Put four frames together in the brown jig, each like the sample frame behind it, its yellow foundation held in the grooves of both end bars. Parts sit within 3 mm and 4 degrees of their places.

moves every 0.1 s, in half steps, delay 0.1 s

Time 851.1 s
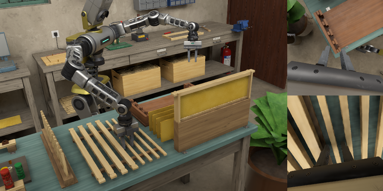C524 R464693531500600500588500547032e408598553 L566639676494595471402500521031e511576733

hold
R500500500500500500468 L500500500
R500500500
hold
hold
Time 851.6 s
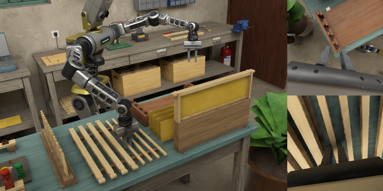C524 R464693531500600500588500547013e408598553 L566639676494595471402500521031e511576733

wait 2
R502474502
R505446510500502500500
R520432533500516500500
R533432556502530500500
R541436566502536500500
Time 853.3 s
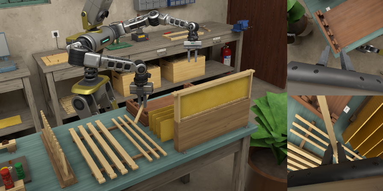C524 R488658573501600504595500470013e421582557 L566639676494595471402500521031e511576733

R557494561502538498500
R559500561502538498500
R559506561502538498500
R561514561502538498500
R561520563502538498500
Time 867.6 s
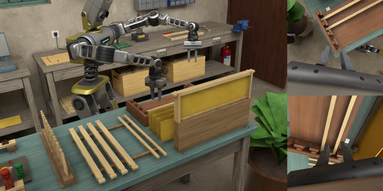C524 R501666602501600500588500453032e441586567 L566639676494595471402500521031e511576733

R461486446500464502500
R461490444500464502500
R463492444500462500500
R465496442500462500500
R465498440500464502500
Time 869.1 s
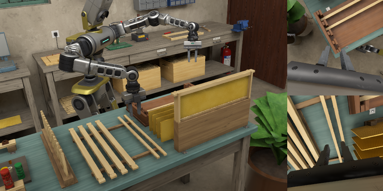C524 R474663554500600500589500546032e404588553 L566639676494595471402500521031e511576733

hold
R500500500
hold
R500514500
R500540500
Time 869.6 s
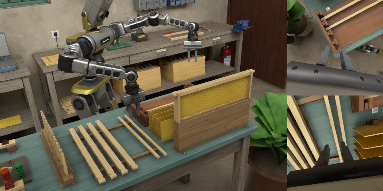C524 R474664553500600500589500546032e404589553 L566639676494595471402500521031e511576733

R500566500
R500584500
R500590500
R500586500498498500500e532522506
R500568500e526520505
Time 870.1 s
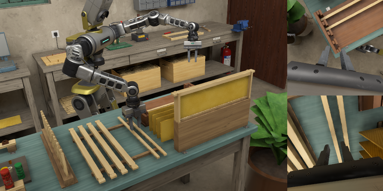C524 R474685553500600500588500547032e411595553 L566639676494595471402500521031e511576733

R500548500e518516505
R498530500e510514502 Le502506500
R502514500
R500506500
hold
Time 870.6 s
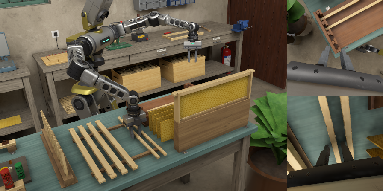C524 R474693553500600500588500547032e413598554 L566639676494595471402500522031e511576733

R498500500500500500468
hold
hold
hold
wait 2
R500474504
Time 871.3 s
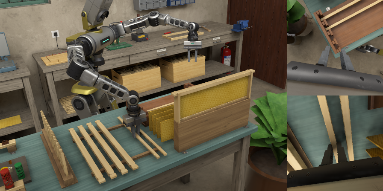C524 R474693553500600499588500547013e413598554 L566639676494595471402500521031e511576733

R501448512500504500500
R506434538502516500500
R511434565502530502500
R516436573502536502500
R520442573502538500500
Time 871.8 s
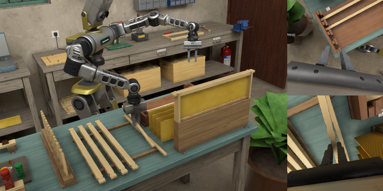C524 R476677565500600500595500530013e411592553 L566639676494595471402500521031e511576733

R525448569504538500500e528476507
R531452570504538500500
R535460570502538500500
R537470568502538500500
R541480570502538500500
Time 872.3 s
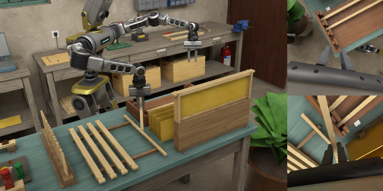C524 R484665584500600502600500495013e421587556 L566639676494595471402500521031e511576733

R543488570502540500500
R543496570502538500500e561490529
R543502570504538498500
R543506570502538498500
R543510570502538498500
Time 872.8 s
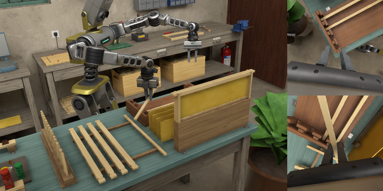C524 R495664603502600504592500460013e437586564 L566639676494595471402500521031e511576733

R545512568502538498500
R547512570502540498500
R546512572502540498500
R548510572502538498500
R550510575502538498500
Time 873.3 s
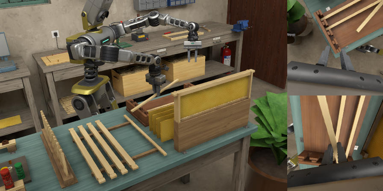C524 R508668622504600505571500430013e452588577 L566639676494595471402500521031e511576733

R552510577500538496500e553504569
R556510579500536496500
R556510575502532498500
R538522550502520498500
R517530523500508498500
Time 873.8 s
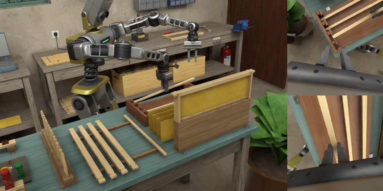C524 R521671642507600504548500412013e465592596 L567639676494595471402500521031e511577733

R506522504
hold
hold
hold
R500508500
R500516500
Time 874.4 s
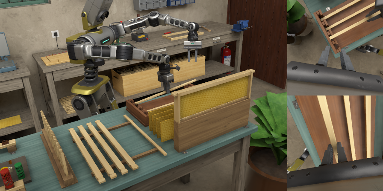C524 R522675642508600504547500412013e465595597 L566639676494595471402500521031e511577733

R500528500
R498534500
R496536498
R494534496
R496532498498500504500
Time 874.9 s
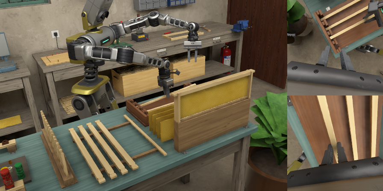C524 R521683642508600504547500412013e466600598 L566639676494595471402500521031e511577733

R500530500496500508500
R500530500494500510500
R500524500496500510500
R500514500498500506500
hold
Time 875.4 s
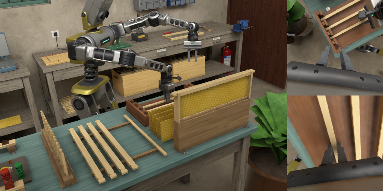C524 R521689642500600500547500412013e467605604 L566639676494595471402500521031e511577733

hold
hold
R500502500500500500519
hold
hold
hold
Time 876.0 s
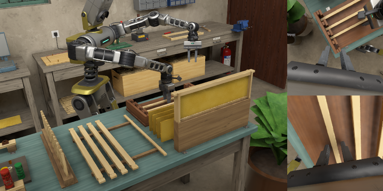C524 R521690642500600500547500412032e467605604 L566639676494595471402500521031e511577733

R500486500
R498464498
R489450483500492500500
R472454461500478500500
R463466442500468500500
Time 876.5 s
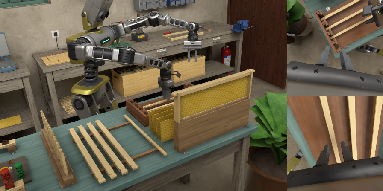C524 R519681638500600500553500415032e465598597 L566639676494595471402500521031e511577733

R459474438500466500500
R461478442500464502500
R461480444500462502500
R463480446500462500500
R463482446500464500500e460474452
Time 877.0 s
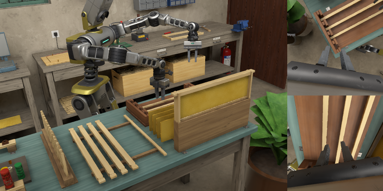C524 R508675622500600500579500438032e456592580 L566639676494595471402500521031e511577733

R465484446500464502500
R465484448500464502500
R465484448500464500500
R465484448500462500500
R465486448500462502500
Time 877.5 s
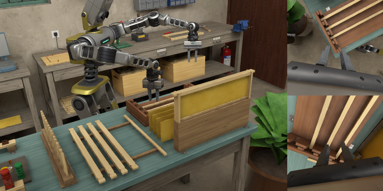C524 R498670608500600500595500469032e444588569 L566639676494595471402500521031e511577733

R465486448500464502500
R465488448500464500500
R465488446500462500500
R465488444500462500500
R465490444500464500500e449492475
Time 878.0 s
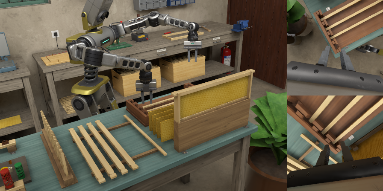C524 R489667593500600500600500503032e429587560 L566639676494595471402500521031e511577733

R465492442500464500500
R465490440500462500500
R463490438498464502500
R463490438498464502500
R467490446500468500500
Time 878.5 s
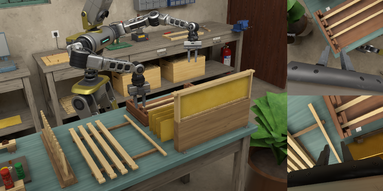C524 R479664577500600500593500537032e414586554 L566639676494595471402500521031e511576733

R474492459500478500500
R483496475500488500500
hold
hold
hold
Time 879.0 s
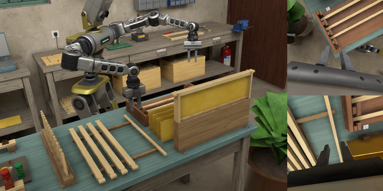C524 R475663571500600500588500547032e408587553 L566639676494595471402500521031e511576733

R500526500
R500554500
R500578498e524520503
R500588498500498500500e532522506
R500588500e528530503
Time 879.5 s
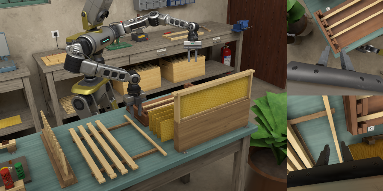C524 R475678571500600500588500547032e413591554 L566639676494595471402500521031e511577733

R498578500e526530505
R500560500e518522505
R500540500
R500520500
R500508500
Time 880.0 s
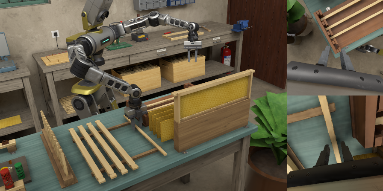C524 R475693571500600500588500547032e417597555 L566639676494595471402500521031e511577733

hold
R500502500
R500500500500500500468
hold
hold
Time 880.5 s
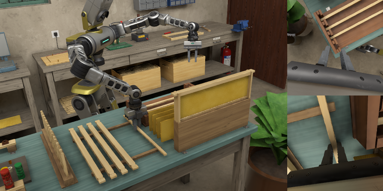C524 R475693571500600500588500547013e418597555 L566639676494595471402500521031e511576733

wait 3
R498476498
R492450496
R471434489498490500500
R447428481498478500500
R441422487500470500500
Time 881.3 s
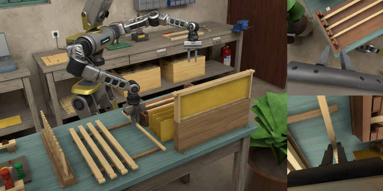C524 R471682569500600499585500552013e406592553 L567639676494595471402500521031e511577733

R444420501500466500500
R457420522498464500500
R470426541498462500500
R485440559498462500500
R500454572498464500500e524480501
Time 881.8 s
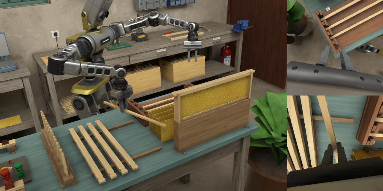C524 R459661574502600499564500577013e391589552 L566639676494595471402500521031e511577733

R516472581500464500500e550472500
R526488583500464498500e568476503
R532502580500464498500e580480508
R536510578500464498500
R540518576500464498500
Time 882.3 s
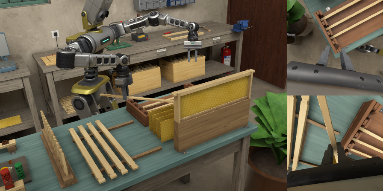C524 R464657595503600498535501594013e410583554 L566639676494595471402500521031e511576733

R544520574500464498500
R547520570500464498500
R547522570502466498500e584498536
R549522571502466496500
R553520571500464496500
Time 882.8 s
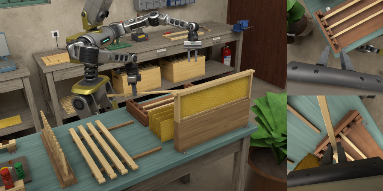C524 R476663615505600500502500600013e434583563 L566639676494595471402500521031e511577733

R554520573500464498500
R556520573500464498500
R558520575502464496500
R562518577502464496500
R562520577500468498500
